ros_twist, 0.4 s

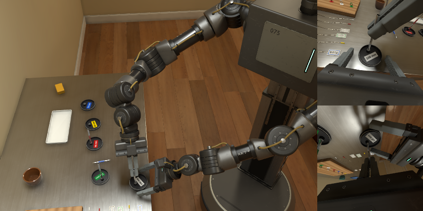R 692 -233 969, 39 45 -80, -76 65 0, 5. L 674 -219 902, 55 -65 -52, -76 -65 -1, 93. Camera 1122 257 1961, -53 -46 -71, -65 76 -1

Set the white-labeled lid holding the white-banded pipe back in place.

right_twist: {linear: {x: -0.049, y: -0.180, z: 0.057}, angular: {x: 0.00, y: 0.00, z: -0.30}}
right_gripper: {position: 0.000}
left_twist: {linear: {x: -0.109, y: 0.126, z: 0.095}, angular: {x: -0.06, y: -0.02, z: -0.01}}
left_gripper: {position: 0.093}
